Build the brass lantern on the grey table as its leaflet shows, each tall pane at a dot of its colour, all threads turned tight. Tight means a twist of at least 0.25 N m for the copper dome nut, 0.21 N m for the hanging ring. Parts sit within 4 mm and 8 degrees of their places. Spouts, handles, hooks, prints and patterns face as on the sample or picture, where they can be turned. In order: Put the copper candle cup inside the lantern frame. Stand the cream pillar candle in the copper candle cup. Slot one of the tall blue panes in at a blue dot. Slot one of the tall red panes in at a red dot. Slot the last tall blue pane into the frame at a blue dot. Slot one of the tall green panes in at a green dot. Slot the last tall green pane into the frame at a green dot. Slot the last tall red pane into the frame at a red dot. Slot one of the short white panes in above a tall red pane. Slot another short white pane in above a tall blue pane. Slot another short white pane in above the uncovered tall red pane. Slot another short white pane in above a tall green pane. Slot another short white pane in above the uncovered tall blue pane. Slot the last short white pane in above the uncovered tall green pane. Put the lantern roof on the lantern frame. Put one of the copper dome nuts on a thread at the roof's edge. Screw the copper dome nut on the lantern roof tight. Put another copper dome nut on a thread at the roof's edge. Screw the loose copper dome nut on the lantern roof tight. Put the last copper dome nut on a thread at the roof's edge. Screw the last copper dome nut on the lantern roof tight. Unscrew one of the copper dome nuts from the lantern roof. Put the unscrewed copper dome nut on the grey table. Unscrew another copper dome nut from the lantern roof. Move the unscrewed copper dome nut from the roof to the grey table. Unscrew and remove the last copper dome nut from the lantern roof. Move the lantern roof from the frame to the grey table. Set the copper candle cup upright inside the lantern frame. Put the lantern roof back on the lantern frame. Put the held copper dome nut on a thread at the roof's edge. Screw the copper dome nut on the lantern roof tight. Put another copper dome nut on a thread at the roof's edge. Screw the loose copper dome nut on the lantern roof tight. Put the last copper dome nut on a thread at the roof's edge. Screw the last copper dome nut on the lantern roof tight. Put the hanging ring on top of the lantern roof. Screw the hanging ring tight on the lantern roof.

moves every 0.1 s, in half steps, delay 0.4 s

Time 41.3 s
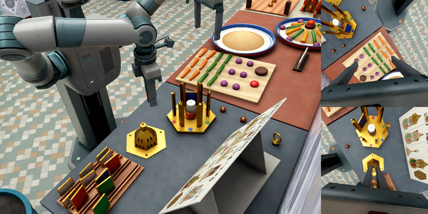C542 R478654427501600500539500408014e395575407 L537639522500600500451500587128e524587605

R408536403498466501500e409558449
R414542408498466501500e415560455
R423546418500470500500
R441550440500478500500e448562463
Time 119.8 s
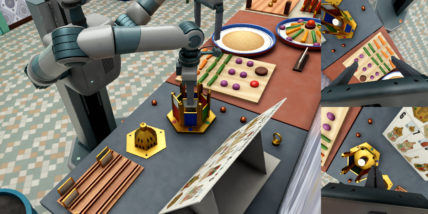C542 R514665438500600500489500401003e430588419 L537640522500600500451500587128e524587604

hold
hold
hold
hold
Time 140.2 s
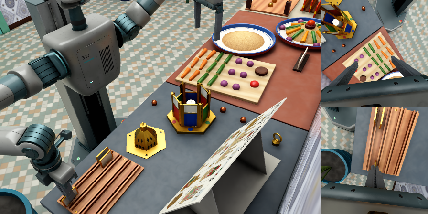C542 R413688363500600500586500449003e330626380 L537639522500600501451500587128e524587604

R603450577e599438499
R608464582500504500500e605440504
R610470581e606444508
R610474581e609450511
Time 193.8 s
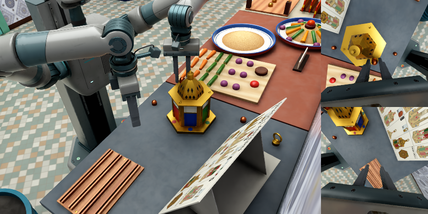C542 R470640396500600500524500403042e385581398 L508662470500600500400500501028e535597550

L499498502500446500500
L499498502500536500488
L501498502500608500500
L500498500498636501500e530548489
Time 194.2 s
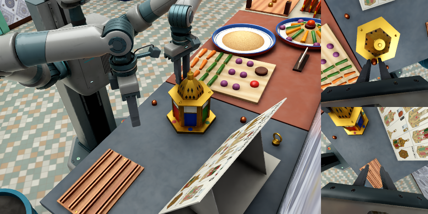C542 R469640396500600500524500403042e385581398 L508662470499600500439500420028e529587552

L500498500498646501500
L500498500498648501500
L500498500498648501500e526550489
L500498500498632501500
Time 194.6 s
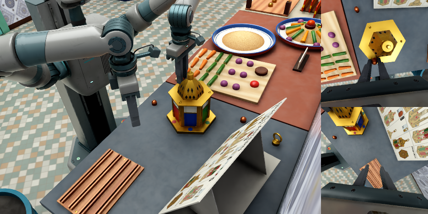C542 R469640396500600500524500403042e385581398 L508662470499600500435500424022e530589551

L498498501498554501500
L498498501498466501510
L498498501500394500505e485470504
L498498501500364500500
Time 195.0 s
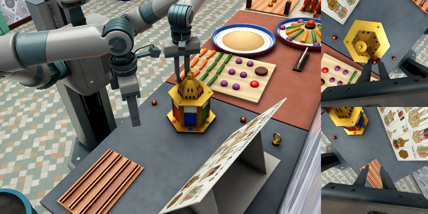C542 R470640396500600500524500403042e385581398 L508662470500600501400500496022e535597550

L498498501500356500500
L498498501500354500500e473454508
L499498502498354501500
L501498502500368500500
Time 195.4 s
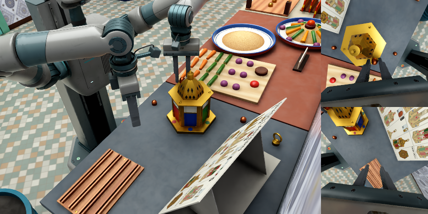C542 R470640396500600500524500403042e385581398 L508662470500600500400500501027e535597550

L499498502500442500500
L498498501500530500489e507512494
L498500501500598500500
L500500500500628500500
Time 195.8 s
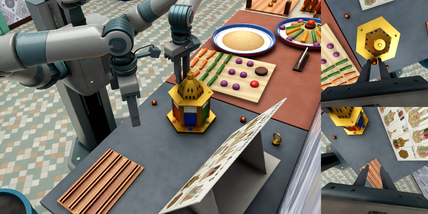C542 R470640396500600500524500403042e385581398 L508662470499600500439500420027e529587552

L500500500498636501500e528548490
L498500501498638501493
L498498501498638501504
L498498501498632501500
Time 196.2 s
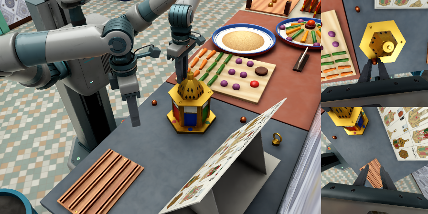C542 R470640396500600500524500403042e385581398 L508662470499600500437500422022e530589551

L498498501498596501500
hold
hold
L498498501500506500500
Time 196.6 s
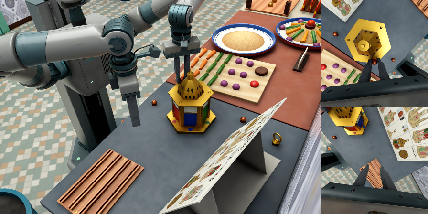C542 R470640396500600500524500403042e385581398 L508662470500600501401500487022e534596550

hold
hold
hold
hold
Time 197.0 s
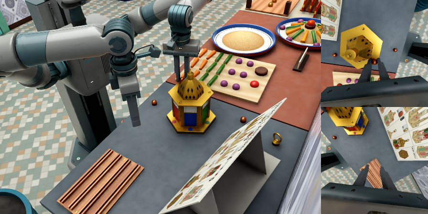C542 R470640396500600500524500403042e385581398 L508662470500600500404500529022e536600549

L498498501500456500510e492484502
L498498501500414500505
L498498501500378500500
L499498502500366500500e479460508
L499498502500364500500
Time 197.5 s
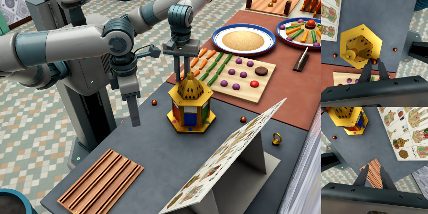C542 R470640396500600500524500403042e385581398 L508662470500600501404500529022e536600549

L501498502500364500500
L499498502499364498500e471456506
L501498502499378498500
L499498502499452498500
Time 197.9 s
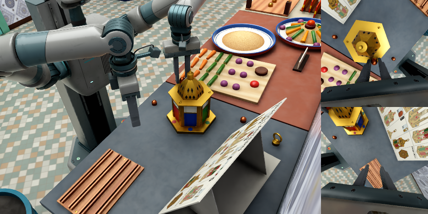C542 R469640396500600500524500403042e385581398 L508662469500600501403500474027e534595550

L499498502500540500489
L498500501498608501500e527540492
L500500500499638502500
L500500500498646501500
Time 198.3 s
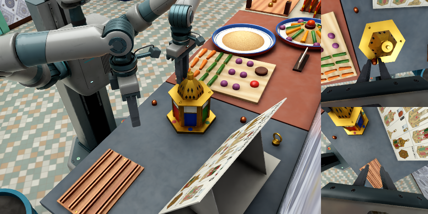C542 R470640396500600500524500403042e385581398 L508662470500600500448500414027e529587552

L500500500500648500493e528550488
L498500501498648501504
L498500501500632500500
L498500501501556502500
